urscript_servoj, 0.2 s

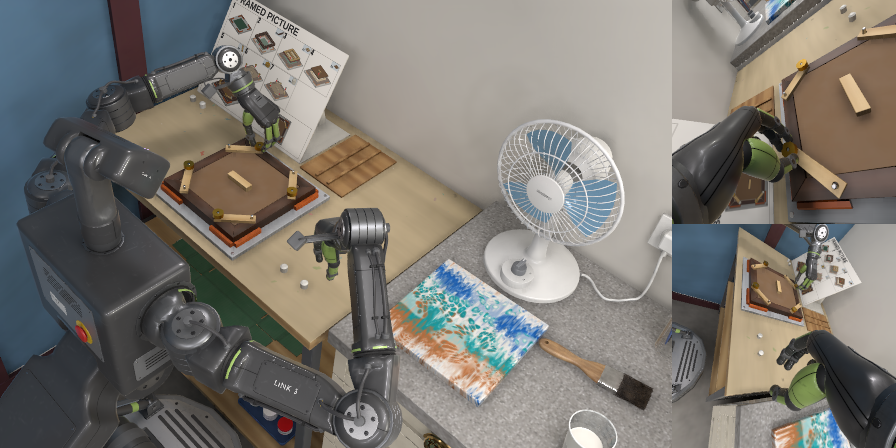R joints 101 76 -62 122 119 -84 -6, 332 -237 196, 0 -1 -100, 49 87 0, 31, tips 15 24 124, 23 70 125, 6 70 125, -10 41 66, -21 39 59. L joints 88 41 -75 59 112 -80 -57, 588 245 62, 0 0 -100, -28 96 0, 14, tips 21 -33 124, 24 -64 126, 5 -59 124, -10 -40 62, -21 -39 56. Torso joints 273. Base. Camera -357 -825 1191, 55 46 -70, 70 -71 8
servoj([1.7589, 1.3341, -1.0820, 2.1318, 2.0816, -1.4592, -0.1109]) # right
rq_move(173) # right
set_thumb([0.015, 0.024, 0.124]) # right
set_index([0.023, 0.070, 0.125]) # right
set_middle([0.006, 0.070, 0.125]) # right
set_ring([-0.010, 0.041, 0.066]) # right
set_little([-0.021, 0.039, 0.059]) # right
servoj([1.5279, 0.7190, -1.3006, 1.0317, 1.9568, -1.4031, -0.9913]) # left
rq_move(217) # left
set_thumb([0.021, -0.033, 0.124]) # left
set_index([0.024, -0.064, 0.126]) # left
set_middle([0.005, -0.059, 0.124]) # left
set_ring([-0.010, -0.040, 0.062]) # left
set_little([-0.021, -0.039, 0.056]) # left
set_torso([0.273])
set_base([0.000, 0.000, 0.0000])

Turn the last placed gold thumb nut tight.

servoj([1.7605, 1.3359, -1.0804, 2.1328, 2.0840, -1.4600, -0.1103]) # right
set_index([0.024, 0.070, 0.125]) # right
set_middle([0.006, 0.070, 0.126]) # right
set_little([-0.022, 0.039, 0.059]) # right
servoj([1.5515, 0.5655, -1.2770, 0.7441, 1.9929, -1.6546, -1.3788]) # left
rq_move(255) # left
set_thumb([0.016, -0.060, 0.112]) # left
set_index([0.021, -0.045, 0.119]) # left
set_middle([0.006, -0.050, 0.119]) # left
set_ring([-0.010, -0.041, 0.061]) # left
set_little([-0.020, -0.040, 0.055]) # left
